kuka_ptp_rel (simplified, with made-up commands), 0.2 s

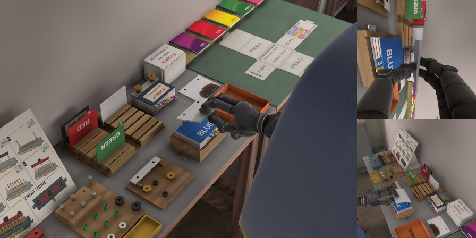R joints 21 53 -81 129 52 -33 27, 628 -141 952, 92 29 -26, 25 7 97, 0, tips 0 -10 175, 15 11 177, -15 11 177. Torso joints 845. Base. Camera -295 657 2028, 59 -44 -67, -59 -81 0

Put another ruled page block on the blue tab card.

PTP_REL {A1 -0.30, A2 -0.54, A3 0.11, A4 -0.29, A5 0.89, A6 0.10, A7 -1.00}
